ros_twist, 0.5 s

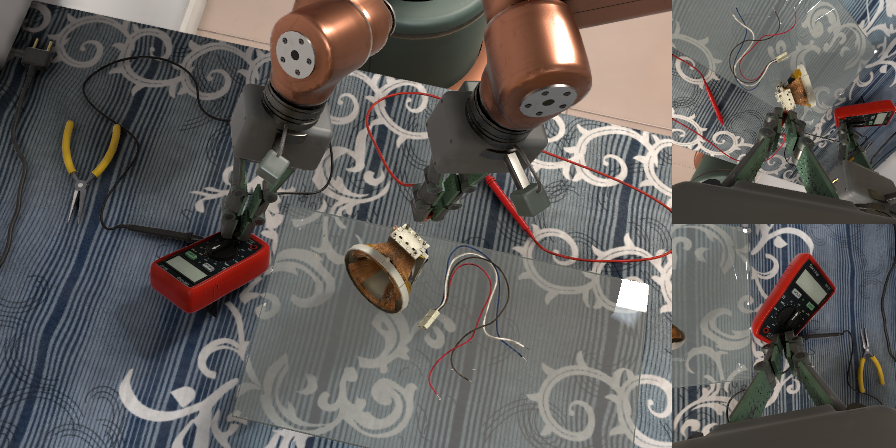R 578 -9 811, 42 -18 -89, 37 -86 35, 8. L 509 193 900, 11 -18 -98, 51 -84 21, 8. Camera 954 232 1805, -39 -12 -91, -39 92 4

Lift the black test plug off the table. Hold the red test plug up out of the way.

right_twist: {linear: {x: 0.008, y: -0.007, z: -0.024}, angular: {x: 0.00, y: 0.00, z: 0.00}}
right_gripper: {position: 0.000}
left_twist: {linear: {x: 0.000, y: 0.000, z: 0.000}, angular: {x: 0.00, y: 0.00, z: 0.00}}
left_gripper: {position: 0.000}
